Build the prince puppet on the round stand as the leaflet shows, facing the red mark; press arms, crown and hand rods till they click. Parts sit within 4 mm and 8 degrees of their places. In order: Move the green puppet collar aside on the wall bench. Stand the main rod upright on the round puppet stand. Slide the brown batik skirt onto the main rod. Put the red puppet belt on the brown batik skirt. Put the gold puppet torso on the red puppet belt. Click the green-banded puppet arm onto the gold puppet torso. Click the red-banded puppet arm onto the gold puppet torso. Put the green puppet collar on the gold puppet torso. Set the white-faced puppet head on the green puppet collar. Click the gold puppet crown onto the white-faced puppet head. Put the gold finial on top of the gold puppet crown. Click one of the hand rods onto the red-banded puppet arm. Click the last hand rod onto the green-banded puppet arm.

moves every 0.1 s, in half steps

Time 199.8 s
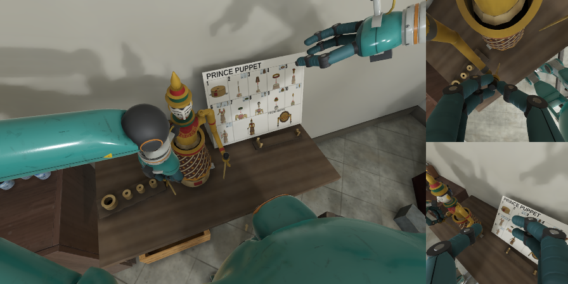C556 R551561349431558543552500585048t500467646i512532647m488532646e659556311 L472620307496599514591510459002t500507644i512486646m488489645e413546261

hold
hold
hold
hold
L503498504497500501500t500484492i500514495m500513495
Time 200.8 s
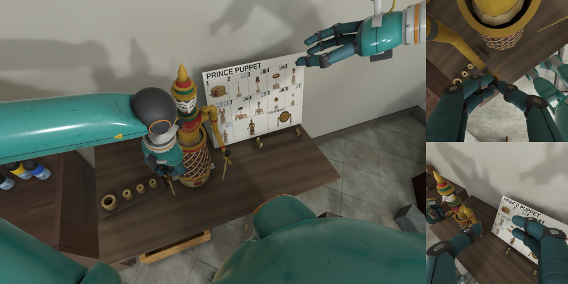C556 R551561349431558543552500585048t500467646i512532647m488532646e659556311 L474617309493600507591509459004t500508645i512486646m488489646e415545266

Lt500494497i500505498m500505498
L500498500
Lt500495498m500504499
Li500504499
hold
L500500500m500503499
L500502500t500496499
L501504498
L503504499i500503499
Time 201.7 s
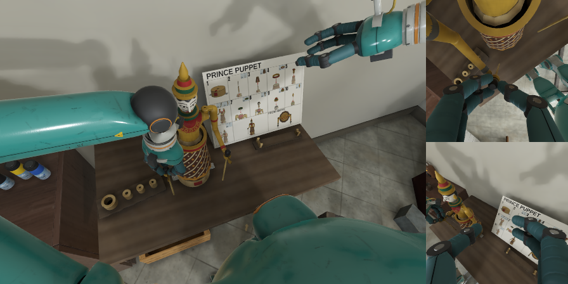C556 R551561349431558543552500585048t500467646i512532647m488532646e659556311 L474617310493600507591509458004t500508645i512486647m488489646e415545267

hold
Lt500497499i500502499m500502499
Lt500499500i500501500m500501500
Lt500501500i500499500m500499500
Lt500502500i500498500m500498500
Lt500504500i500496500m500496500
Lt500505500i500496500m500495500
Lt500510500i500493500m500492500
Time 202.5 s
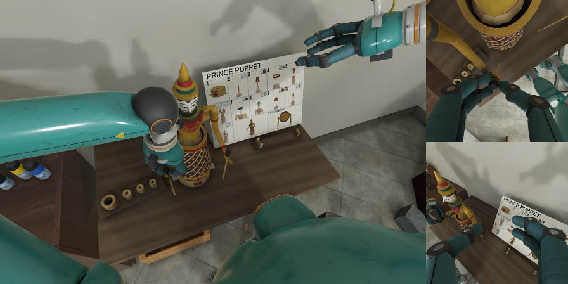C556 R551561349431558543552500585048t500467646i512532647m488532646e659556311 L474617310493600507591509459012t500512646i512482647m488485647e415545267

Lt500508500i500496500
Li500500499m500497500
Lt500502500i500503500
Lm500502500
Li500502500
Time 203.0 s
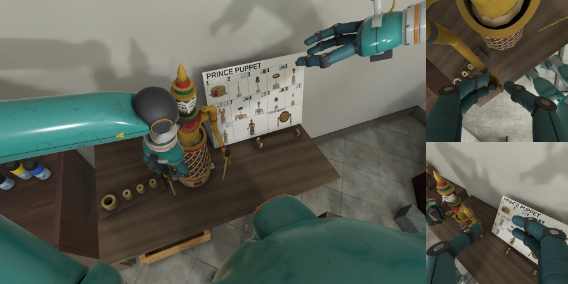C556 R551561349431558543552500585048t500467646i512532647m488532646e659556311 L474617310493600507591509459022t500520646i512481647m488481647e415545267

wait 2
L497500501
L495500502t500495500i500505500m500504500
L492500503m500505500
L492498503t500495500i500505500m500505500
Lt500495500i500505500m500505500
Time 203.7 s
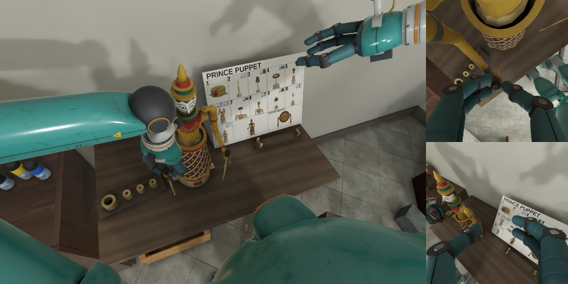C556 R551561349431558543552500585048t500467646i512532647m488532646e659556311 L473617310493600507590509458013t500515646i512485647m488485647e415545266

L499500502t500495500i500505500m500505500
Lt500494500i500505500m500505500
Lt500500499i500501500m500502500
Lt500495497i500504498m500504498
Lt500490495i500508496m500507496
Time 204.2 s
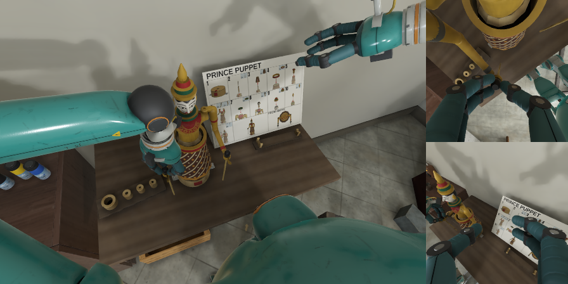C556 R551561349431558543552500585048t500467646i512532647m488532646e659556311 L472617310493600507591509459007t500513645i512489647m488489647e415545266

Lt500486494i500510496m500510496
Li500509496m500509496
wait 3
L501500498t500491496i500507497m500507497
L504500497t500492497i500506498m500505498
L505500498t500494497i500505498m500504498
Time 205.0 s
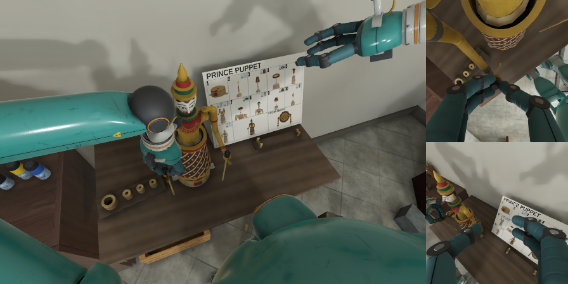C556 R551561349431558543552500585048t500467646i512532647m488532646e659556311 L473617310493600507590509458005t500511645i512490646m488490646e415545266

L505500498t500494498i500504499m500504499
Lt500495498m500504499
Lt500496499i500503499m500503499
Lt500499499i500501499m500501499
Lt500501500i500499500m500499500
Lt500502500i500498500m500498500
